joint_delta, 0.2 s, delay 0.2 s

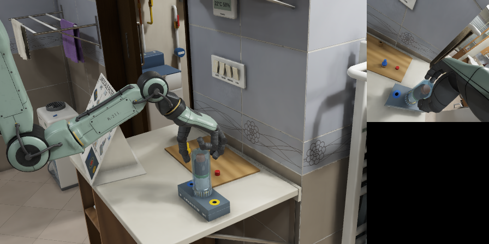R joints 12 1 114 -1 -77 1, 564 -90 172, 0 0 -100, 97 -24 0, 62, tips 19 15 149, 31 96 150, 8 97 150, -14 49 79. Torso joints 838. Base. Camera 6 -1056 753, 43 81 -39, 87 -49 -7

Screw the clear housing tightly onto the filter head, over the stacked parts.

R588539452731443140501t500500500i500500500m500500500r500500500 B500500500
